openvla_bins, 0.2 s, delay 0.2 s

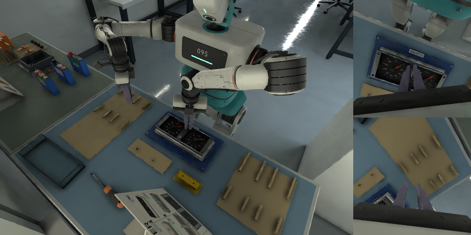R -216 -86 892, 0 65 76, -15 -75 64, 28. L 52 37 873, 0 65 76, 99 9 -8, 8. Base. Camera 748, 1 -65 -76

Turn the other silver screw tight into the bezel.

128 128 128 128 128 128 56 128 129 129 126 187 195 1 128 128 128
